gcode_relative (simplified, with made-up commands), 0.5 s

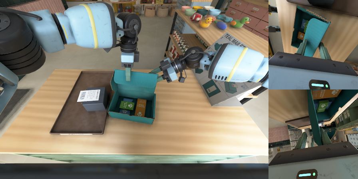R 568 -80 180, -2 83 -55, -100 -3 0, 45. L 561 27 207, -16 3 -99, 99 -4 -17, 41. Base. Head 0 50. Camera 197 0 539, 64 0 -77, 0 -100 0

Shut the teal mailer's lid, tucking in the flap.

T1 G91 G1 X-8.5 Y-14.8 Z0.8 A0.3 B0.2 C0.1 S69.7
T2 G91 G1 X0.0 Y0.0 Z0.0 A0.0 B0.0 C0.0 S41.0
